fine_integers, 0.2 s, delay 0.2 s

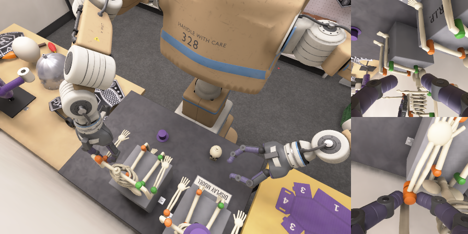R 544 -87 256, 19 8 -98, -32 95 2, 12, tips 0 -14 146, 0 14 146. L 376 242 252, 41 -65 -64, 85 53 0, 28, tips 0 22 146, 0 -22 146. Base. Camera 610 195 832, -43 -27 -86, -52 85 0
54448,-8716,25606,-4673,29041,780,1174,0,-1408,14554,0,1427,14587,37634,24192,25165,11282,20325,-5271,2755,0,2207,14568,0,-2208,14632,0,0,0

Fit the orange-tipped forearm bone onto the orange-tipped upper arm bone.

54360,-8799,25505,-4624,28564,700,0,0,-912,14380,0,706,14309,37634,24130,25185,11286,20325,-5259,2756,0,2215,14566,0,-2219,14627,-3,4,2
